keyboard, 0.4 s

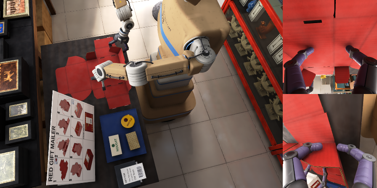R -116 1169 809, -31 92 -23, 95 30 -7, 30, tips 0 -24 130, 0 23 130. L -197 1172 616, -10 91 40, -97 0 -24, 76, tips 0 46 146, 0 -47 146. Base. Camera 1191, 4 92 39, 100 -4 0

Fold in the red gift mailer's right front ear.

R> d7 f1 s28 i10 q30 j7 x1 L> x1
